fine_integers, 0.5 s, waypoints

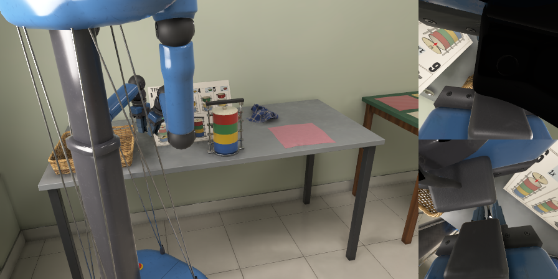R 305 159 110, -2 47 -88, 100 4 0, 20. L 302 222 111, -1 1 -100, -100 -4 1, 10. Base. Camera -709 -886 715, 74 53 -42, 57 -82 -4
30527,15920,10995,-19080,-19815,-4678,2021,30224,22201,11147,22671,-21733,-135,972,0,0,0

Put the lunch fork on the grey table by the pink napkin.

30558,16049,10946,-18996,-19745,-4797,21,30225,22199,11160,22667,-21729,-123,23,1,-26,0
